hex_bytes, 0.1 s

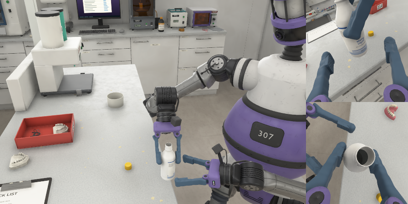R 51 546 634, 4 78 -63, -100 0 -6, 44. L 99 582 624, -93 17 31, 32 0 95, 100. Camera 687, 0 47 88, 100 0 0

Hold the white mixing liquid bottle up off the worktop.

8017FF801800800800A7F7FA7FF884800800800000
